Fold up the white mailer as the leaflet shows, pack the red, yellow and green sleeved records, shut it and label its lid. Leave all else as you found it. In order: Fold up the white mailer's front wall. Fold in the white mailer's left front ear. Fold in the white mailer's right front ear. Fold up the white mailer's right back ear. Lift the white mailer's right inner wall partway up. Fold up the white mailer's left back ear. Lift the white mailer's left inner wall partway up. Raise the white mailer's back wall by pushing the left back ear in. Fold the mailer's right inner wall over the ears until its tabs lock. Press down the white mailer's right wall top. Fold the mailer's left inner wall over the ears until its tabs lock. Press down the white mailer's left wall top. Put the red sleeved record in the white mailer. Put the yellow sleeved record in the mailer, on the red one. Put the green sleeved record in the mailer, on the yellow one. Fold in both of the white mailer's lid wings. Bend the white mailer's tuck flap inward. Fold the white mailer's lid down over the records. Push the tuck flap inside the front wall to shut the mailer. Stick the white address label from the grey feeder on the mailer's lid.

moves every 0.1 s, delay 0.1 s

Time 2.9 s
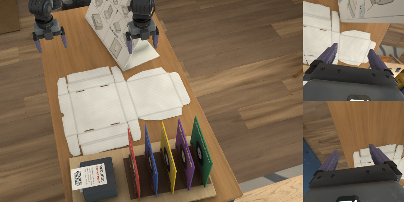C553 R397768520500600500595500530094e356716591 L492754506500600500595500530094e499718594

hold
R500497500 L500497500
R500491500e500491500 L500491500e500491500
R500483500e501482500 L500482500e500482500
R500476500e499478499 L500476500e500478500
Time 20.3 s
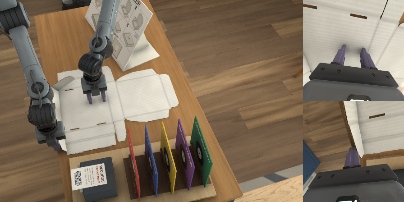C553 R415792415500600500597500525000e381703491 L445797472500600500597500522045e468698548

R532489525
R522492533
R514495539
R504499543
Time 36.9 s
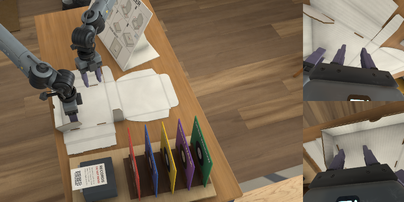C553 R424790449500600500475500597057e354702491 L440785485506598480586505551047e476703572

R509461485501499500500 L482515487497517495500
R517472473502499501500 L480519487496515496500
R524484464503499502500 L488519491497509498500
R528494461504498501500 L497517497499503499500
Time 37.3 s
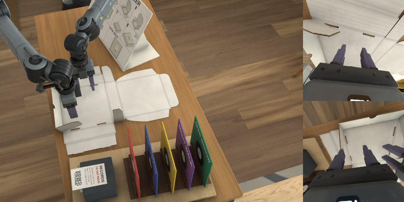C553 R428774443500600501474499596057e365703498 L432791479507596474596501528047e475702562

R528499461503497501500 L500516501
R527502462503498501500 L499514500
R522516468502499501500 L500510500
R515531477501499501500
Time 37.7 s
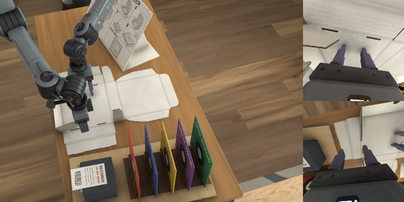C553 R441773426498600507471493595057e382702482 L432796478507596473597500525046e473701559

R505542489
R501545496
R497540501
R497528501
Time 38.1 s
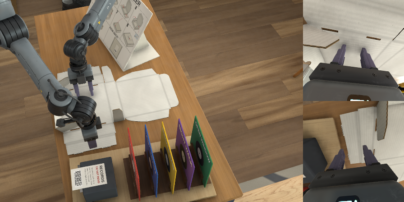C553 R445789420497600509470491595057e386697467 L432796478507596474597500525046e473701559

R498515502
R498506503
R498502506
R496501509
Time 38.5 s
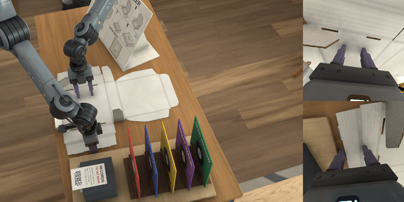C553 R445797421497600508470492595057e388696464 L432796478507596474597500525046e473701559

R496501508
hold
hold
R497502504
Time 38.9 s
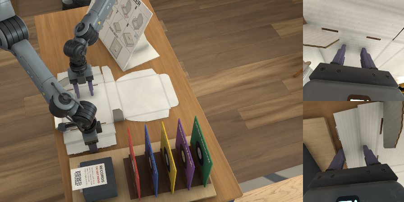C553 R444797421498600507471493595059e386697466 L432796478507596474597500525046e473701560

R498502503502499500500
R498500503504500493500
R498498503506501487500e491505510
R498499503505501487500
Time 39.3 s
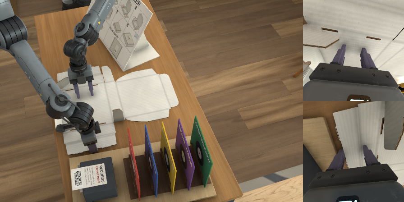C553 R444796421506599510470492595058e385697466 L432796478507596474597500525046e473701559

R498500504504502490500
R498499504504502492500
R498499503505503492500
R499498502508506496500
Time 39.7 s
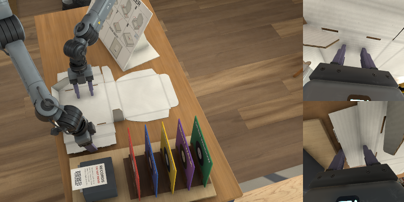C553 R445796422522597514473492596058e383698469 L432796478507596474597500525046e473701559

R500496502512507499500
R500497502509505500500
hold
hold
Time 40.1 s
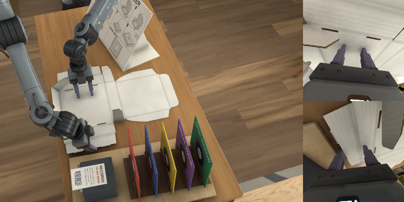C553 R445794422526594524480481596058e386697466 L432796478507596474597500525046e473701560

R498490504508501503500
R497479507514501506500
R496474512511499510500
R495474517504496513500
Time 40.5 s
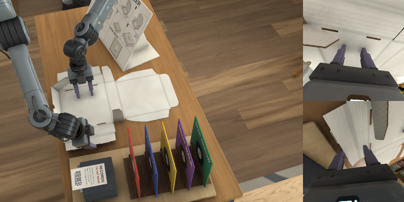C553 R445788423521592534483469593058e390694462 L432796478507596474597500525046e473701560

R492475523499494515500
R491477528496492515500
R489482533491493510500
R488486535487494505500
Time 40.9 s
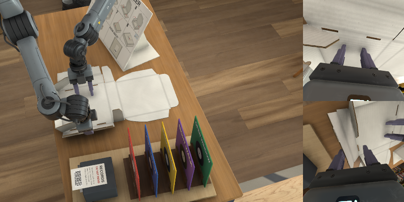C553 R442777432499595531480469593057e394697472 L432796478507596474597500525046e473701559

R486492537486496501500
R489497531486497498500
R497499507491498498500
R505500479496499498500
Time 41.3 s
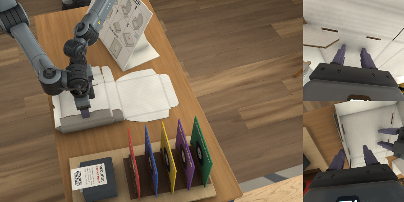C553 R438774446497599510475489596057e380703490 L432796478507596474597500525046e473701559

R510503464499500499500
R508505467500500500500 L500507501
R505497477498500499500 L501494501
R500490491496500499500 L503480502500498500510e512500508
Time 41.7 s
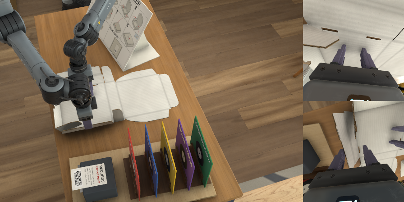C553 R442775432498600508475492596057e380701479 L432796478507596474597500525047e473701560

R488492512496500499500 L509475506501493502500e513501514
R476497528497500499500 L518480511503488504500
R469501537498500499500 L518486517504485505500
R470504535497500499500 L516488519504485504500
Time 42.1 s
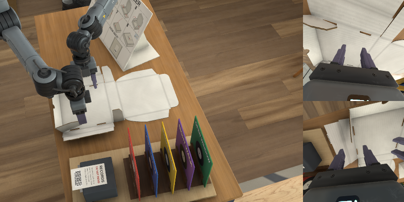C553 R435772439499600503475497597057e374703485 L437786482506597478593503537051e477702566

R477518524 L514492523503485504500
R484533514 L512496529503484504500
R489543507 L511499533503484503500
R493544503 L509499534503485503500
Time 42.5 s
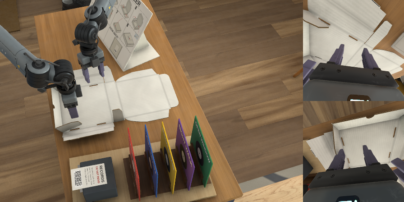C553 R426782449500600500474500597057e356702487 L443783493504599484581506558056e477703579

R495536500 L508499534503485503500
R499526499 L508500535503485503500
R500519500 L509500535503484503500
R500514500 L508499532503482503500
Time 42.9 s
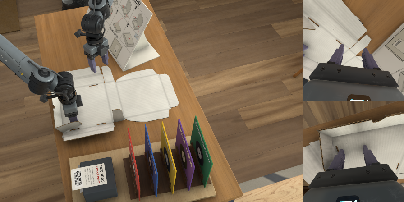C553 R424797449500600501475499597057e353700478 L446783509502599489565507575056e477701593

R499510500 L504500519501469504500
R499510500500500500500 L502501507500455504500e480500509
L500500500500449504500e477501502
L501502499500452503500
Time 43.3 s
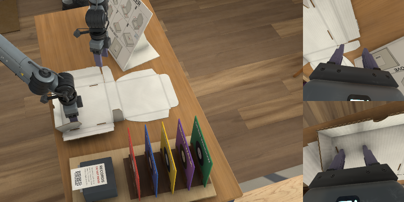C553 R424797449500600500475500597056e354699478 L448783516501600492517508598056e470699603

L500516500499470502500
L501530501
L501531501500499500500
L501524499
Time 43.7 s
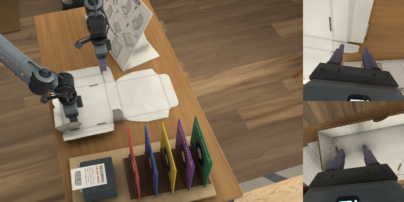C553 R424797449500600500475500597056e354699478 L448791516501600492479508597056e459700602

L501514499
L502506498
L503501494
L503500490
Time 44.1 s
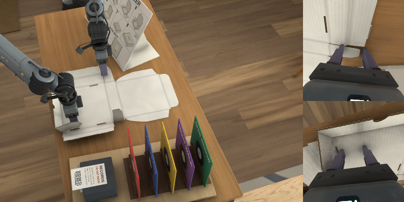C553 R424797449500600500475500597056e354699478 L448797515501600492479508598057e457700599

L503500490
hold
hold
L502500496
L502500495
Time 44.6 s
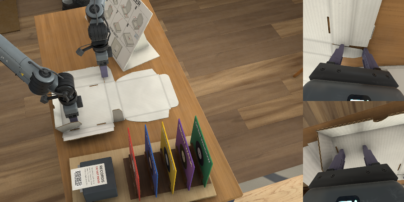C553 R424797449500600500475500597056e354699477 L448797513501600493479507598057e457701596

hold
L502500495
hold
hold
L501499495500500492500
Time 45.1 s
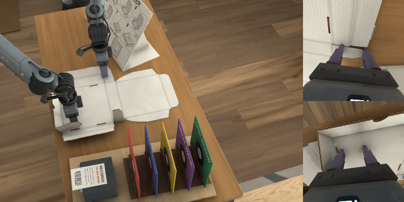C553 R424797449500600500475500597056e354699477 L448797513501600494479507598058e457701596

L501497496501499485500
L501496496502497482500
L502496498502494483500
L503494498499492487500e508502472
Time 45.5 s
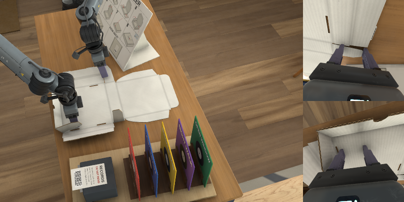C553 R424797448500600500475500597057e354699477 L449796513519598497478507597057e463703587

R499510502 L503492498497491492500e506501484
L503486496496494498500
L502480493496498503500
L503476488495501507500
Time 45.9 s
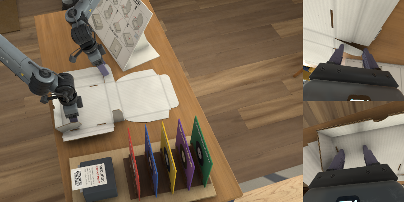C553 R424797448500600500475500597057e354699477 L450792512532595499469512594058e467704579

L503474483495502511500
L505475476496503514500
L508478472498504515500
L509482471499504513500
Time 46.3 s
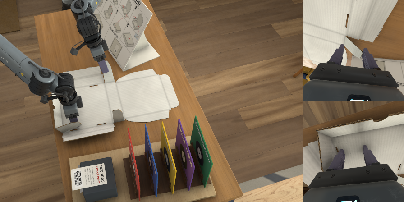C553 R424797448500600500475500597057e354699477 L451782505516598493469512594057e468703586

L509487469500505509500
L509493467500504504500
L509498466499503501500
L509505466
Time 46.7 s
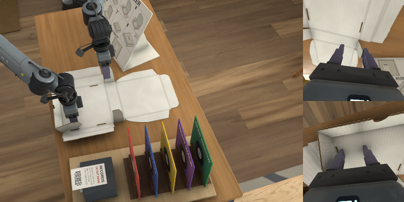C553 R424797448500600500475500597057e354699477 L454776491502600492474508596056e459703582

L509512468
L508522475
L506532484
L503536493
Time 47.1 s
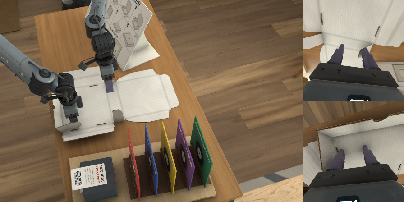C553 R424797448500600500475500597057e354699478 L458782478502600492475508596056e456703568

L501533499e501498486
L501520501e505499494
L501502502
L500479504
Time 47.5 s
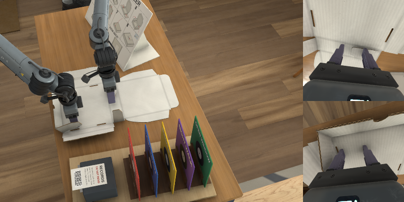C553 R424797448500600500475500597057e354699477 L459794475502600492475508596057e455701561

L499458507
L495450513
L488453519
L475469527501501500500
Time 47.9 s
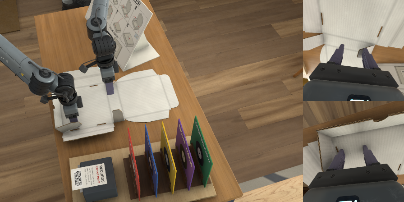C553 R424797448500600500475500597057e354699477 L458779478502600491475509596056e457703570

L464485532
L458496535501502500500
L457503534
L456510532500502500500
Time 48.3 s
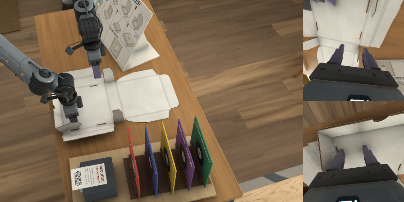C553 R424797448500600500475500597057e354699477 L443770491502600491477509597056e463703580

L457515529500502500500e497500510
L458519529
L462524527500501500500
L472534519
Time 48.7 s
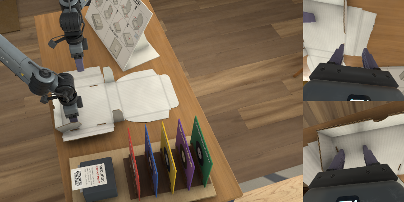C553 R424797448500600500475500597057e354699478 L425777504502600491479509597056e462703584

L485543511
L494538504
L499527501
L501515499
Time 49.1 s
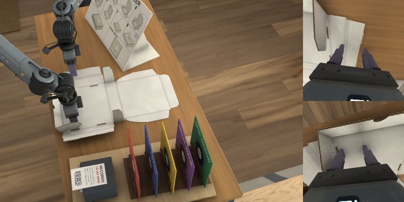C553 R424797448500600500475500597057e354699477 L416793509502600491480509598056e451702586

L502506499
L502501495
L503501492500500500500
L503500491
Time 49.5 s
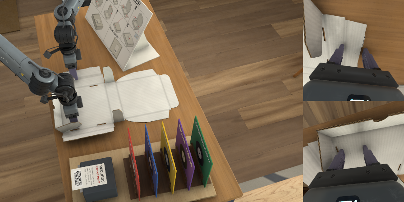C553 R424797448500600500475500597057e354699477 L416797508502600492480508598058e449702583

hold
hold
L502500497e507501499
Le512502497
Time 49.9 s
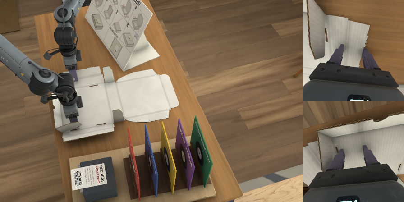C553 R424797448500600500475500597057e354699477 L416797507501600493480508598058e449702583

Le514503497
L502500498500500496500
L502498498501500489500
L502497499502500486500
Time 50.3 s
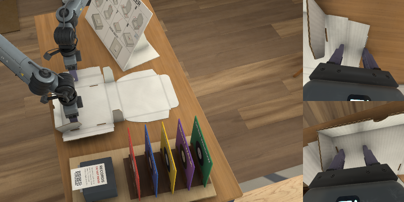C553 R424797448500600500475500597057e354700477 L416797507503600493480507598057e453703580

L503498498501499487500
L503498498501497490500e497498477
L502498498501497491500
L503497499498496491500
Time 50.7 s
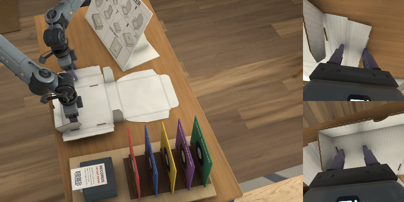C553 R424797448500600500475500597057e354699477 L417796507522598497479508597057e452702569

L503495500492493492500
L503495500490492494500
hold
hold
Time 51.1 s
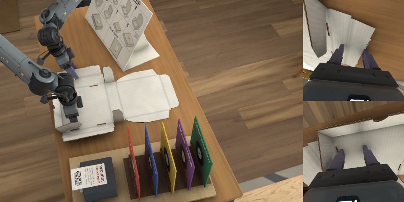C553 R424797448500600500475500597057e354699477 L417794507533594492472518594057e450701565

hold
L502489497492499498500
L503478495485498498500
L504473490487500504500e529504503
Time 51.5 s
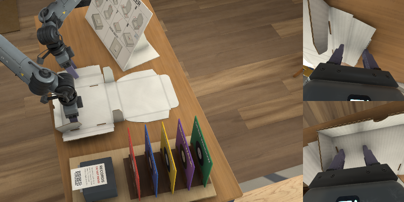C553 R424797448500600500475500597057e354699477 L418793507535593488471523593058e451702565

L504472484491503510500
L506473478494506513500
L507475472496507515500
L509479466502506513500
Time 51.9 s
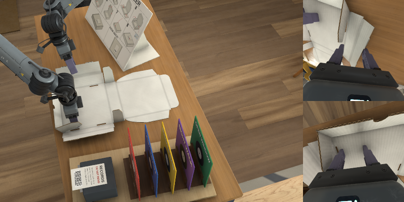C553 R424797448500600500475500597057e354699477 L419780500519594473472532591057e466704573

L510484463508506510500
L510491461512505507500
L510497468513503505500
L503498495509501503500
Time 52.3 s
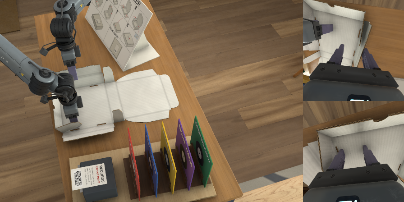C553 R424797448500600500475500597057e354699477 L422774486505598483475518595057e461703571

L495499524504500501500
L491504538
L492505535
L495498524502500500500
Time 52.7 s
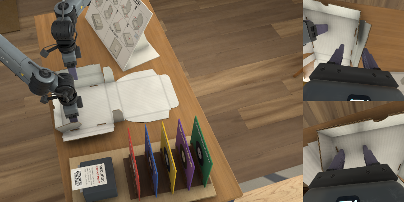C553 R424797448500600500475500597057e354699477 L421774491502600492475509597057e459703573

L500490513504500501538
L514485503506500502500
L527486498506504501500
L521491496504522500500
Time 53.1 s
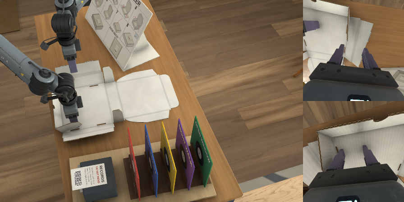C553 R424797448500600500475500597057e354699477 L422771498500600497475503597056e462704577

L507497499502541500500
L501500501500549500500
L501501501500551500500
L501500501500552500500
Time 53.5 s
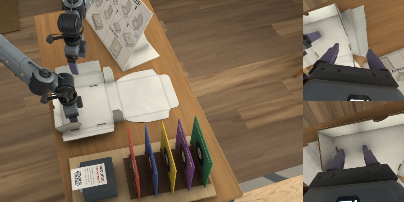C553 R424797448500600500475500597057e354699477 L427769497500600500527500596093e465704578

L500500500500551500500
L500500501500551500500
L504500501500548501500
L522501501500529503500
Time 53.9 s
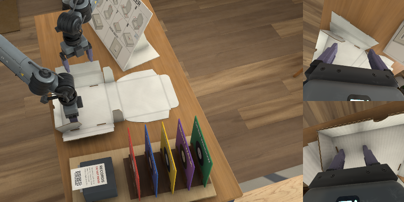C553 R424797448500600500475500597057e354699477 L427769497500600500587500549094e466704578

L540502502499510505500
L549502503498501505500
L548501503499499504500
L530501502500499503500
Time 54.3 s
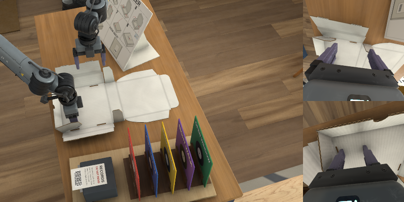C553 R424797448500600500475500597057e354699477 L444769497493600498597507524094e461703587

L510501501500500501500
hold
hold
hold
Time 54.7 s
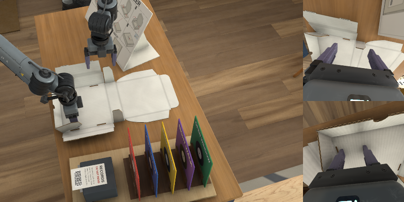C553 R424797448500600500475500597057e354699477 L449769497491600498597509524094e460703588

hold
L501500502
hold
hold
L500500501
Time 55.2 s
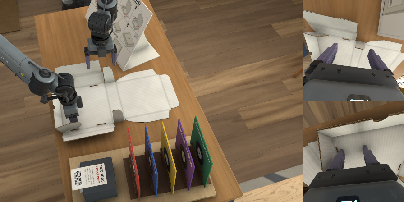C553 R424797448500600500475500597057e354699477 L449769498491600498597509524094e460703588

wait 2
L501517501
L499532501e514502492
L490522498e512501491
L481504495
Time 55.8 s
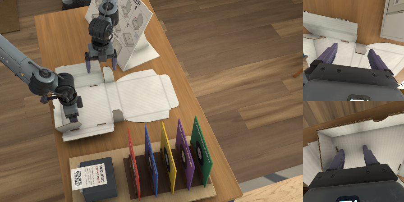C553 R424797448500600500475500597057e354699477 L449778498492600498597508524094e463703586

L475497495
L473498495
L472498494
L472499494
